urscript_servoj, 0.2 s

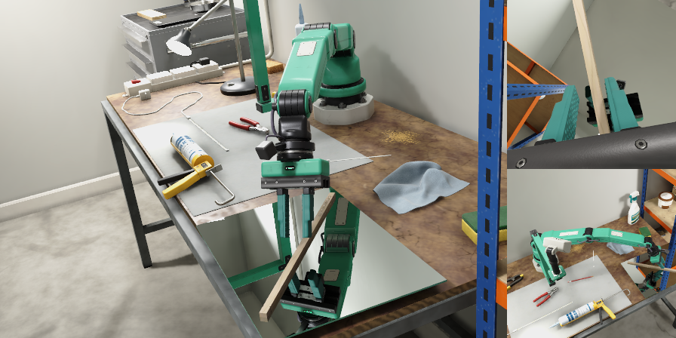R joints 36 72 29 49 -170, 635 -453 69, 40 -29 -87, -69 -72 -8, 30. Camera 1461 -786 579, -87 29 -40, 37 92 -14
servoj([0.6199, 1.2591, 0.5034, 0.8608, -2.9740])
rq_move(185)

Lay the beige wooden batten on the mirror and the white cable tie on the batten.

servoj([0.6203, 1.0592, 0.8043, 0.7863, -2.8888])
